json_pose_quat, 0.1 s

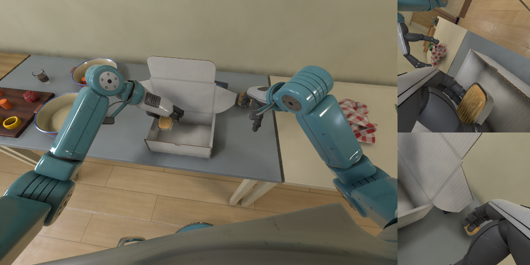R 433 -230 162, 0 0 -100, 100 1 0, 80, tips 15 -1 125, 21 94 126, 4 94 125. L 498 33 131, 35 -9 -93, 31 95 2, 45, tips 16 -17 124, 21 -77 125, 4 -78 125. Base. Camera 130 -12 573, 54 -10 -83, -17 -98 0
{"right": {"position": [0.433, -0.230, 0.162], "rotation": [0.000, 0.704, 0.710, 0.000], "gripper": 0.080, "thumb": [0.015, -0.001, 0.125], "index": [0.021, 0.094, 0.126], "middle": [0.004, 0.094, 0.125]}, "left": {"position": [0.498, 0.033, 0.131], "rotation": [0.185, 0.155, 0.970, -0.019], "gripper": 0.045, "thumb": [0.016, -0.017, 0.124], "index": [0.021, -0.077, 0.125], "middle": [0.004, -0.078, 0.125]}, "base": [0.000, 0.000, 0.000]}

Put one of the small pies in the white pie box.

{"left": {"position": [0.498, 0.033, 0.119], "rotation": [0.185, 0.154, 0.970, -0.020], "gripper": 0.031, "thumb": [0.016, -0.023, 0.124], "index": [0.020, -0.073, 0.125], "middle": [0.004, -0.076, 0.125]}}
